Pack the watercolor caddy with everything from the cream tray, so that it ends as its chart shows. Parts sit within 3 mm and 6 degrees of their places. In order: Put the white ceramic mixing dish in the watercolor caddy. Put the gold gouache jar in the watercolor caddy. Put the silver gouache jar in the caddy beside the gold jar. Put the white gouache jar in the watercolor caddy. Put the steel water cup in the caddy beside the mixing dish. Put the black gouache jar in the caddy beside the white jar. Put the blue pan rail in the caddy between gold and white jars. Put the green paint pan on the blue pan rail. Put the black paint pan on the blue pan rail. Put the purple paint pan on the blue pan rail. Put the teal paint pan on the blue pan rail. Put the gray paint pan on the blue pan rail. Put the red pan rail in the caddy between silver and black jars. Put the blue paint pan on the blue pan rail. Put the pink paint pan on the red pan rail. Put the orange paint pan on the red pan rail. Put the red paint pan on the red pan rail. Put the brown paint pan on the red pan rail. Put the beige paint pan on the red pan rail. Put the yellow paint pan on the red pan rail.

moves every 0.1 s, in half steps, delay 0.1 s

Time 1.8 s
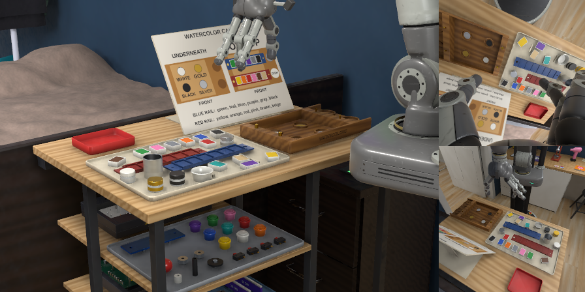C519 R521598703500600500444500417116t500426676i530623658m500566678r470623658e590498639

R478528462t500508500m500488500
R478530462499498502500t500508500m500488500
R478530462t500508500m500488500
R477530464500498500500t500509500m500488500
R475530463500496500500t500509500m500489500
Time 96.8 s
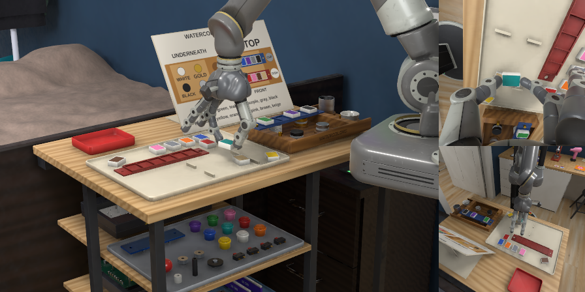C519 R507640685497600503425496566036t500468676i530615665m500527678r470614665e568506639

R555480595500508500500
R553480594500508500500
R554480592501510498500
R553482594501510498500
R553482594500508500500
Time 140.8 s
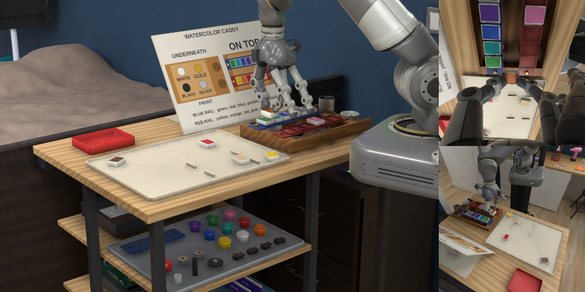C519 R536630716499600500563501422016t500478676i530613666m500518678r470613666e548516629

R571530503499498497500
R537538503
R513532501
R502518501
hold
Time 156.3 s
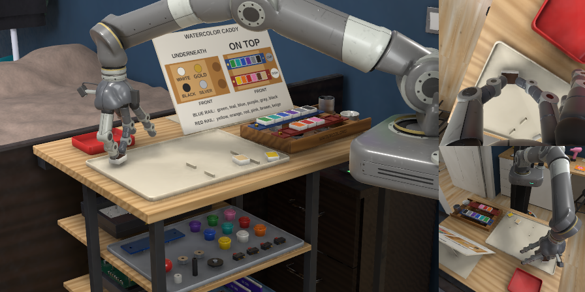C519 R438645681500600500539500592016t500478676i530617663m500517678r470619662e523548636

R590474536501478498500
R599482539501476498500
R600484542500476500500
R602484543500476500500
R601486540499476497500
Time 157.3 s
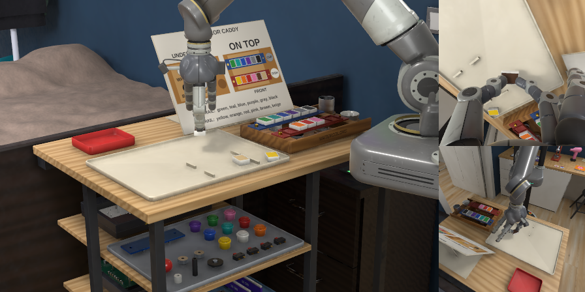C519 R489636702499600500497500600016t500478676i530614666m500517678r470615665e551517642

R602486543501478498500
R600486542501476498500
R598486541499476497500
R600486542498476499500
R601484540500478500500
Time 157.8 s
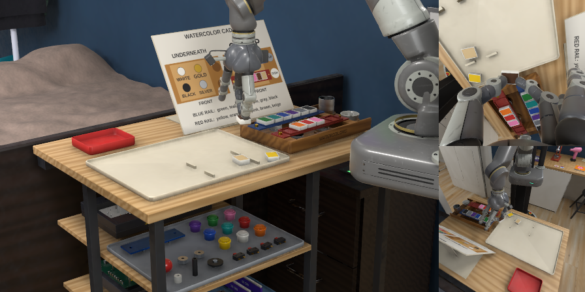C519 R517632713500600500474500597016t500478676i530614666m500517678r470615665e566508646

R601484540501478498500
R598486541499476497500
R600488542499476497500
R602486543500476500500
R601488540500476500500
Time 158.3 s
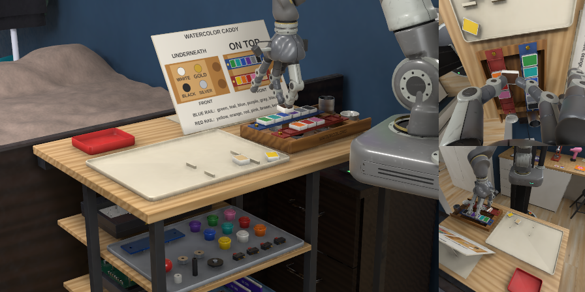C519 R548628726500600500450500587016t500478676i530614666m500517678r470615665e581503650

R600492542501478498500
R583512535501482498500
R555540521499486497500e492512530
R526552510e481516530
R509542505501498498500e484512521
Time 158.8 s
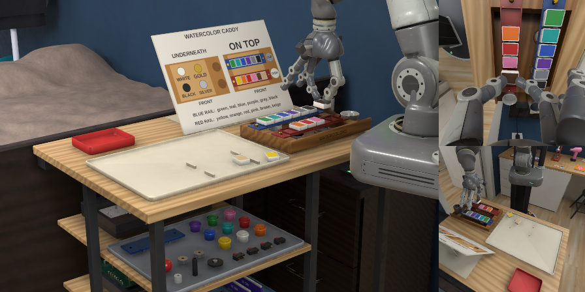C519 R570632734500600499436500577016t500478676i530614666m500517678r470615665e584505657

R502524501
R500508500
hold
hold
R500502500
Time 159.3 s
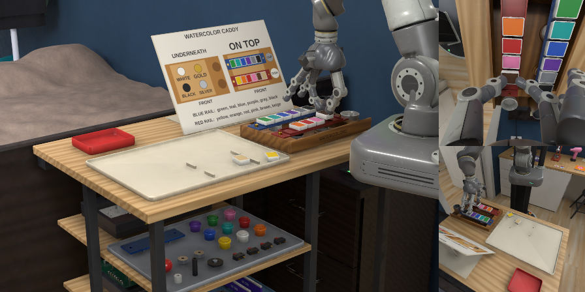C519 R570637735500600500436500577016t500478676i530614666m500517678r470615665e582506658

R499508502
R499510502
R500510500
R500510500
R500508500
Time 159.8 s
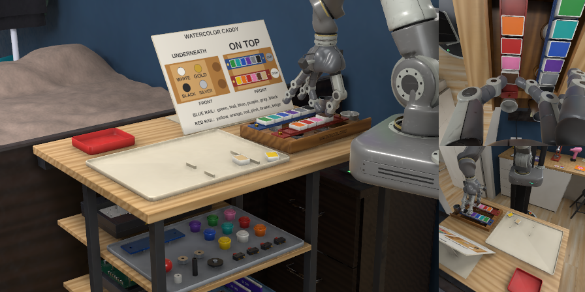C519 R570639735500600500436500577016t500478676i530614666m500517678r470615665e581507660

R500504500
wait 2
Rt500502499i500501499m500496499
R500498500t500498499i500505496m500502499r500504497
R500496500t500494500i500509492m500508500r500508493
R498494499t500492500i500510492m500510500r500510492
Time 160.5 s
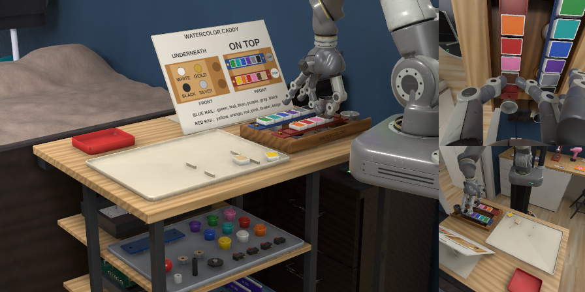C519 R570640735500600500436500577019t500477676i530618663m500519678r470618663e581507660

R496482495r500507494
R490470490500502500500
R466472467500504500500
R439478441499506502500
R426490427500508500500
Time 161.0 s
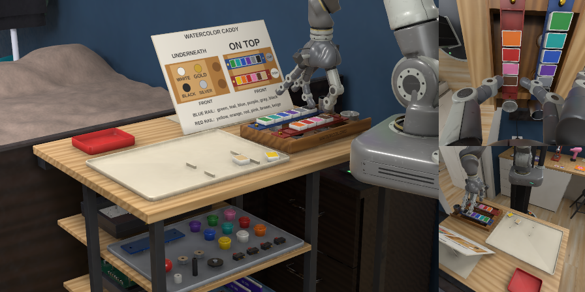C519 R563634728499600500438499578034t500470676i530625657m500527678r470625657e583503652

R423498425502510501500
R420502426502508501500
R421502424500508500500
R422502422499508502500
R421502424499508502500
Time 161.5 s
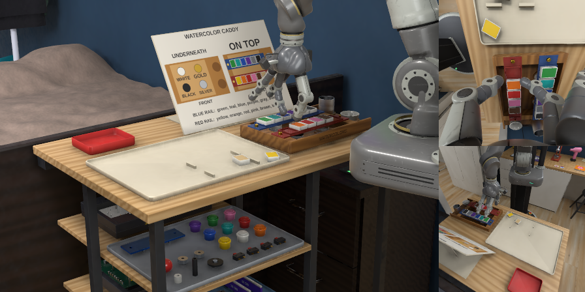C519 R541634707499600502445498584034t500470676i530625657m500527678r470625657e582501641

R421502424500508500500
R419502423502508501500
R421504424501510503500
R425510426499508502500
R437532440499506502500
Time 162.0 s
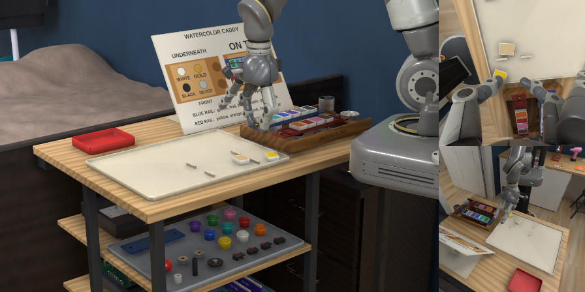C519 R519635686499600503453497588034t500470676i530625657m500527678r470625657e576501635

R454554456501504503500
R476554477
R494542494
R501522503499500502500
hold
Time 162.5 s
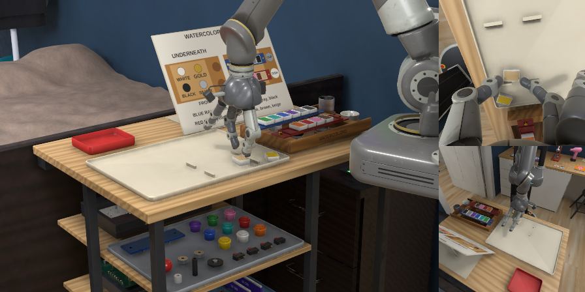C519 R512647680499600503454497589034t500470676i530625657m500527678r470625657e566506636

hold
hold
R502502501t500497500m500504500
R500506500t500494500m500506500
R500512500
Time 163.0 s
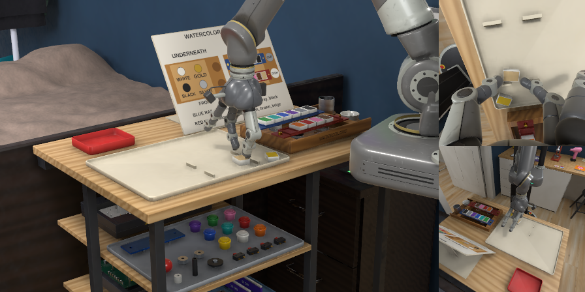C519 R512647680498600503454496589039t500468676i530625657m500530678r470625657e566506636

R500516500
R502518501
R502518501
R500514500
R500508500
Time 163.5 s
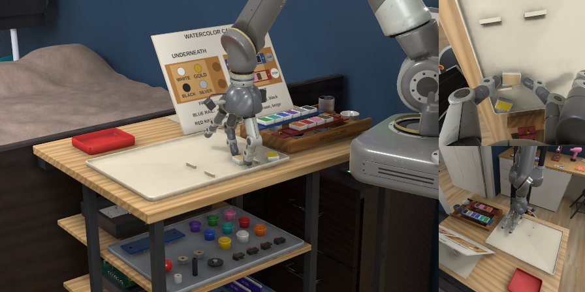C519 R512652680498600503454497589045t500464676i530625657m500533678r470625657e563507638

hold
hold
hold
Rt500506500m500494500
hold
hold
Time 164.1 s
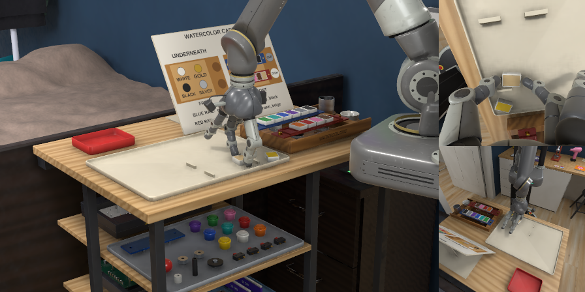C519 R512652680498600503454496589039t500467676i530625657m500530678r470625657e563507638

Rt500506500m500494500
Rt500503499i500499501m500495499r500499501
Ri500497503m500495498r500495504
R500496500i500495504r500494505
R500484500i500495504r500494505
R500464500m500496499r500493505
R500442500i500495504
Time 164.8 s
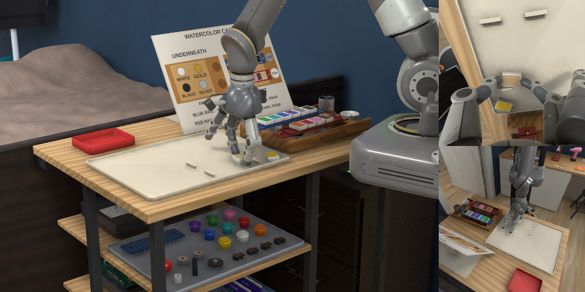C519 R512649680498600503454496589036t500469676i530619661m500528678r470619662e566506636

R512432511i500494504r500496503
R534432530501498498500
R554448551499494497500
R571476565498492499500
R578494573498492499500
